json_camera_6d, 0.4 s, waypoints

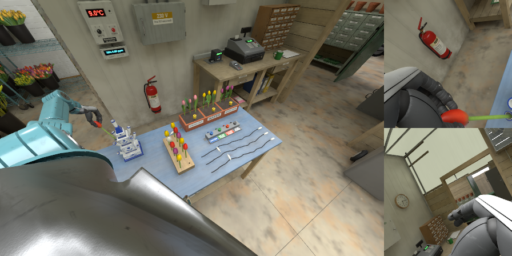R 361 -186 60, -33 -54 77, 88 -47 5, 96, tips 15 -12 123, 21 106 124, 4 106 125. L -552 -28 747, 2 79 61, -1 61 -79, 19, tips 15 -29 125, 21 -63 125, 4 -63 125. Base. Head 34 49. Camera 777, 0 -66 -75
{"right": {"position": [0.361, -0.186, 0.060], "rotation": [-0.336, -0.695, -0.635, 0.882, -0.469, 0.047], "gripper": 0.096, "thumb": [0.015, -0.012, 0.123], "index": [0.021, 0.106, 0.124], "middle": [0.004, 0.106, 0.125]}, "left": {"position": [-0.552, -0.028, 0.747], "rotation": [1.000, -0.013, -0.018, -0.006, 0.613, -0.790], "gripper": 0.019, "thumb": [0.015, -0.029, 0.125], "index": [0.021, -0.063, 0.125], "middle": [0.004, -0.063, 0.125]}, "base": [0.000, 0.000, 0.000], "head": [0.599, 0.849]}

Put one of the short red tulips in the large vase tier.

{"right": {"position": [0.361, -0.186, 0.060], "rotation": [-0.336, -0.695, -0.635, 0.882, -0.469, 0.046], "gripper": 0.096, "thumb": [0.015, -0.012, 0.123], "index": [0.021, 0.106, 0.124], "middle": [0.004, 0.106, 0.125]}, "left": {"position": [-0.544, -0.016, 0.757], "rotation": [1.000, -0.014, -0.019, -0.006, 0.620, -0.785], "gripper": 0.004, "thumb": [0.016, -0.033, 0.124], "index": [0.021, -0.060, 0.125], "middle": [0.004, -0.061, 0.125]}, "base": [0.000, 0.000, 0.000], "head": [0.599, 0.849]}
